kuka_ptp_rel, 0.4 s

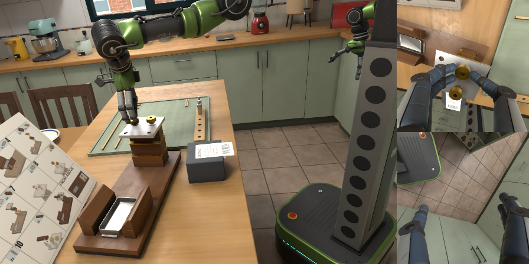R joints 2 -53 126 0 -89 0, 151 -222 954, 42 -2 -91, 91 -4 42, 126, tips 0 -75 146, 12 74 147, -12 74 147. L joints 74 44 45 30 -100 70, 288 801 1055, -11 9 -99, 77 -62 -14, 23, tips 0 20 144, 12 -20 146, -12 -19 146. Torso joints 835. Base. Camera -450 1095 1386, 72 -51 -47, -63 -77 -11

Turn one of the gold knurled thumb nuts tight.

R: PTP_REL {A1 -0.23, A2 -0.01, A3 0.01, A4 0.05, A5 0.01, A6 0.22}
L: PTP_REL {A1 0.06, A2 -2.85, A3 4.51, A4 0.29, A5 7.83, A6 15.43}
L: GRIP(22.4)
